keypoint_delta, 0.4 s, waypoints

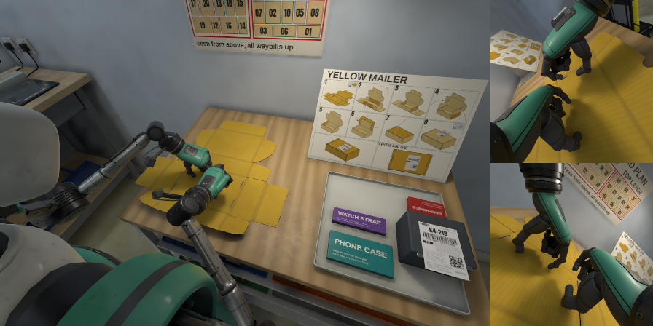R -133 575 442, 17 90 40, 33 -44 84, 17, tips 17 24 106, 17 70 107, 6 43 74, -10 40 66, -22 39 60. L -202 599 497, 3 100 2, -98 2 20, 41, tips 11 -10 120, 15 -88 122, 6 -43 75, -10 -40 66, -22 -39 59. Base. Camera 1392, -7 73 68, 100 9 0

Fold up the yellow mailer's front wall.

R501502503501498504498503496t500500500i500500500m500500499r500500501l501500500 L500519500490500499499502496t499501501i503501501m500500500r500500500l500500500 B500500500
